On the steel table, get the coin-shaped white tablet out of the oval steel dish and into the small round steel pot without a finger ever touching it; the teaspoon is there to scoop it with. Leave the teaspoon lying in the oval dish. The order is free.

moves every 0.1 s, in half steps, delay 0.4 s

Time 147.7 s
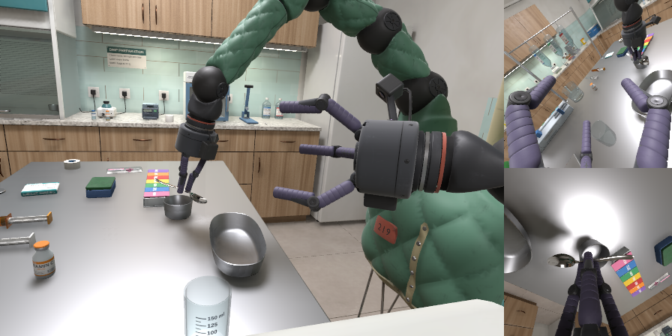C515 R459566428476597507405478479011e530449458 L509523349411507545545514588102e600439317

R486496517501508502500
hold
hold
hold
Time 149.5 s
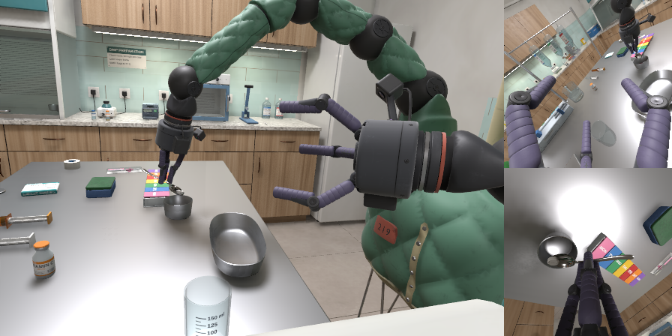C515 R446566441477596512403477498011e526455461 L509523349411507545545514588102e600439317

R517516493519500534500
R515510493520500536500
R513506494520500538500
R509500495519500540500
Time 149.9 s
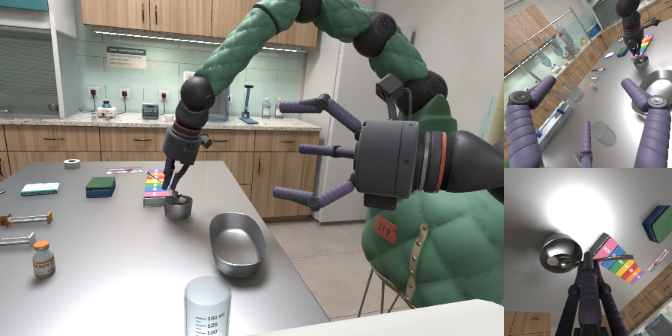C515 R449570439464591519407464496011e528455459 L509523349411507545545514588102e600439317

R507496496519500542500
R503492497519498542500
R501490497521498540500
R494488502516500533500
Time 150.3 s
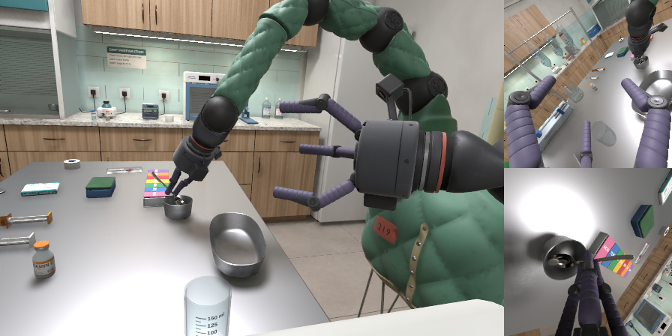C515 R451572438449581528415449491011e529456456 L509523349411507545545514588102e600439317

R491488505512500524500
R490486507
R492484509
R492476509498500492500
